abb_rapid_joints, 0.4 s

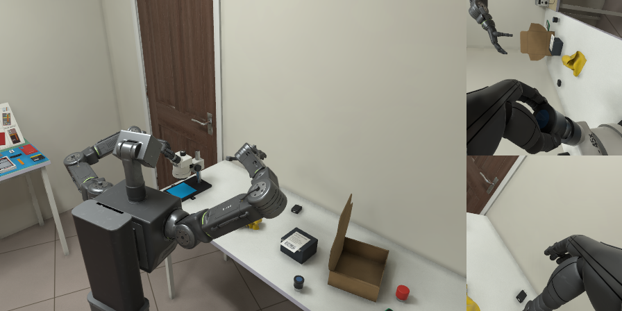R joints -10 125 30 123 84 -42 55, 501 -229 384, 34 6 -94, 92 17 34, 81, tips 13 -10 103, 18 89 104, 3 90 105, -11 90 102, -24 88 86. L joints 86 72 -73 96 129 -54 -97, 561 273 282, 67 -20 -71, 16 98 -13, 33, tips 12 -16 105, 20 -61 106, 6 -61 106, -9 -36 47, -18 -35 43. Torso joints 684. Base. Camera -716 -818 1156, 77 43 -47, 49 -87 0
T_ROB_R: MoveAbsJ [-9.5,124.7,30.4,123.1,84.3,-42.2,55.4], vmax, fine, tool0;
T_ROB_R: g_MoveTo 80.6;
T_ROB_R: Set_thumb [12.5,-10.4,103.3];
T_ROB_R: Set_index [17.7,89.0,104.3];
T_ROB_R: Set_middle [3.3,89.6,105.3];
T_ROB_R: Set_ring [-10.5,89.9,102.2];
T_ROB_R: Set_little [-23.7,87.9,85.8];
T_ROB_L: MoveAbsJ [85.5,71.6,-73.5,95.9,128.6,-53.9,-97.0], vmax, fine, tool0;
T_ROB_L: g_MoveTo 32.7;
T_ROB_L: Set_thumb [12.2,-15.5,104.5];
T_ROB_L: Set_index [19.9,-60.9,105.5];
T_ROB_L: Set_middle [5.8,-60.7,105.5];
T_ROB_L: Set_ring [-8.6,-36.0,47.2];
T_ROB_L: Set_little [-18.3,-35.0,42.8];
Set_torso [684.2];
Set_base [0.0,0.0,0.0];

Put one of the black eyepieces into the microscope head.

T_ROB_L: MoveAbsJ [84.6,70.2,-73.7,94.6,128.3,-53.2,-97.8], vmax, fine, tool0;
T_ROB_L: g_MoveTo 17.6;
T_ROB_L: Set_thumb [13.8,-37.6,99.3];
T_ROB_L: Set_index [19.0,-49.8,103.3];
T_ROB_L: Set_middle [5.5,-50.6,102.5];
T_ROB_L: Set_ring [-8.8,-35.3,47.1];
T_ROB_L: Set_little [-18.0,-35.0,42.6];
